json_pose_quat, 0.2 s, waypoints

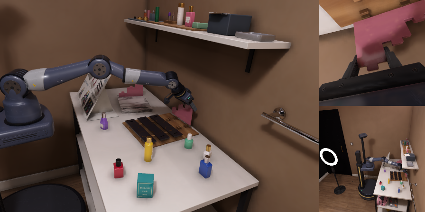R 822 -325 135, 66 -6 -75, 7 100 -1, 58. Base. Camera 8 -1103 605, 56 73 -40, 81 -58 7
{"arm": {"position": [0.822, -0.325, 0.135], "rotation": [0.355, 0.031, 0.934, -0.019], "gripper": 0.058}, "base": [0.000, 0.000, 0.000]}

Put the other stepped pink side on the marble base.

{"arm": {"position": [0.822, -0.325, 0.137], "rotation": [0.355, 0.032, 0.934, -0.018], "gripper": 0.048}}
